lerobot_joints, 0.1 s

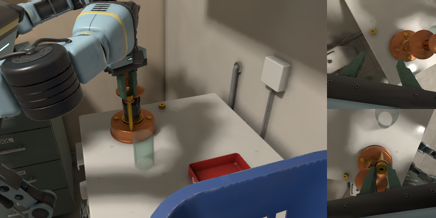R joints 125 11 -87 87 -82 95 127, 490 4 174, 0 0 -100, -77 -64 0, 24. L joints 130 53 -88 120 -90 83 43, 482 197 209, 32 -14 -94, -43 -90 -1, 72. Torso joints 417. Base. Camera 553 -681 537, 5 85 -52, 100 -6 -1
{"right_j1.pos": 124.5, "right_j2.pos": 11.0, "right_j3.pos": -87.3, "right_j4.pos": 86.9, "right_j5.pos": -81.6, "right_j6.pos": 94.7, "right_j7.pos": 126.9, "right_grip.pos": 22, "left_j1.pos": 130.0, "left_j2.pos": 52.7, "left_j3.pos": -87.5, "left_j4.pos": 120.2, "left_j5.pos": -89.6, "left_j6.pos": 82.9, "left_j7.pos": 43.0, "left_grip.pos": 65, "t1.pos": 416.6, "forward.pos": 0.0, "left.pos": 0.0, "turn_left.pos": 0.0}

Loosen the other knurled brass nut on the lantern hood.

{"right_j1.pos": 124.3, "right_j2.pos": 10.9, "right_j3.pos": -86.7, "right_j4.pos": 86.8, "right_j5.pos": -81.9, "right_j6.pos": 95.3, "right_j7.pos": 115.8, "right_grip.pos": 11, "left_j1.pos": 133.7, "left_j2.pos": 55.0, "left_j3.pos": -86.4, "left_j4.pos": 124.3, "left_j5.pos": -87.9, "left_j6.pos": 82.8, "left_j7.pos": 46.7, "left_grip.pos": 65, "t1.pos": 415.6, "forward.pos": 0.0, "left.pos": 0.0, "turn_left.pos": 0.0}
